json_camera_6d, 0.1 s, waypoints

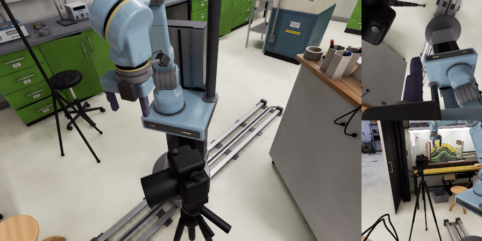R -85 -22 466, 6 74 67, -94 -19 28, 72. Base. Camera 1565, -6 -74 -67
{"arm": {"position": [-0.085, -0.022, 0.466], "rotation": [-0.334, 0.648, -0.684, -0.941, -0.185, 0.284], "gripper": 0.072}, "base": [0.000, 0.000, 0.000]}

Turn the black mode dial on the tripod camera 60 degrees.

{"arm": {"position": [-0.084, -0.022, 0.466], "rotation": [-0.335, 0.647, -0.685, -0.941, -0.185, 0.285], "gripper": 0.072}, "base": [0.041, -0.021, 0.061]}
